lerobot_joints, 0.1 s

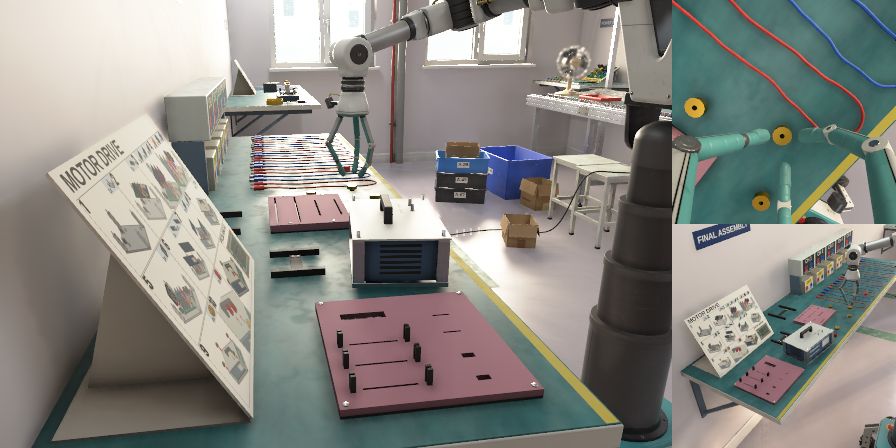R joints 67 80 -84 86 -93 72 6, 450 -515 51, 0 0 -100, -100 0 0, 37, tips 0 -25 199, 22 12 199, -22 13 199. Torso joints 421. Base. Camera 876 765 361, -27 -91 -32, -96 29 -1
{"j1.pos": 66.7, "j2.pos": 80.2, "j3.pos": -83.6, "j4.pos": 85.7, "j5.pos": -93.2, "j6.pos": 72.2, "j7.pos": 5.9, "grip.pos": 21, "thumb_x.pos": 0.0, "thumb_y.pos": -24.8, "thumb_z.pos": 199.4, "index_x.pos": 21.6, "index_y.pos": 12.2, "index_z.pos": 199.2, "middle_x.pos": -22.0, "middle_y.pos": 12.9, "middle_z.pos": 199.3, "t1.pos": 421.5, "forward.pos": 0.0, "left.pos": 0.0, "turn_left.pos": 0.0}

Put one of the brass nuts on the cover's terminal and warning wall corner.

{"j1.pos": 66.2, "j2.pos": 80.2, "j3.pos": -83.8, "j4.pos": 85.7, "j5.pos": -93.4, "j6.pos": 71.5, "j7.pos": 6.0, "grip.pos": 22, "thumb_x.pos": 0.0, "thumb_y.pos": -24.6, "thumb_z.pos": 199.3, "index_x.pos": 21.6, "index_y.pos": 12.3, "index_z.pos": 199.1, "middle_x.pos": -22.1, "middle_y.pos": 13.0, "middle_z.pos": 199.3, "t1.pos": 421.5, "forward.pos": 0.0, "left.pos": 0.1, "turn_left.pos": 0.0}
